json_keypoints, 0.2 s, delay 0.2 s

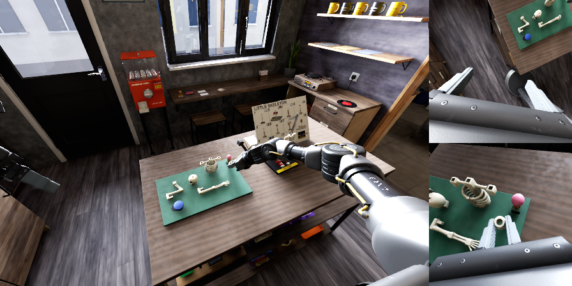R 717 -274 72, 53 40 -75, 61 -80 0, 21. L 457 298 442, 23 -13 -96, -50 -86 0, 110. Base. Camera 133 -22 732, 75 -20 -63, -26 -97 0
{"right": {"points": [653.2, -322.5, 161.6, 704.5, -258.0, 72.1, 729.2, -290.3, 72.2]}, "left": {"points": [429.5, 314.2, 557.8, 424.1, 241.9, 442.1, 489.4, 354.3, 441.9]}, "base": [0.0, 0.0, 0.000]}

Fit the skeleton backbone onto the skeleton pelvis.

{"right": {"points": [653.3, -325.5, 169.8, 710.6, -268.6, 80.4, 723.4, -285.4, 80.4]}, "left": {"points": [429.6, 314.2, 557.7, 424.2, 241.9, 442.1, 489.5, 354.3, 441.9]}}
